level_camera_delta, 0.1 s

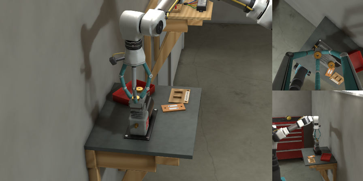R -33 853 1429, 0 100 0, 5 0 100, 34, tips 0 -23 200, 20 12 199, -20 12 199. Base. Camera 1832, -2 50 87, 100 4 0

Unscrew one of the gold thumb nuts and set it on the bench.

R500500500500499500494t500504500i497497500m503499500
